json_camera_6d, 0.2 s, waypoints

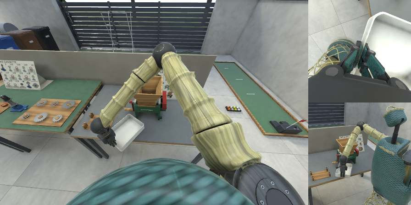R -287 278 710, 0 68 73, 61 -58 54, 3. Base. Head -19 46. Camera 791, 0 -70 -72
{"arm": {"position": [-0.287, 0.278, 0.710], "rotation": [-0.792, -0.447, 0.416, 0.611, -0.581, 0.538], "gripper": 0.003}, "base": [0.000, 0.000, 0.000], "head": [-0.331, 0.799]}

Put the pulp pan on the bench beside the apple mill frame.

{"arm": {"position": [-0.263, 0.281, 0.710], "rotation": [-0.882, -0.342, 0.324, 0.471, -0.649, 0.597], "gripper": 0.000}, "base": [0.000, 0.000, 0.000], "head": [-0.330, 0.799]}
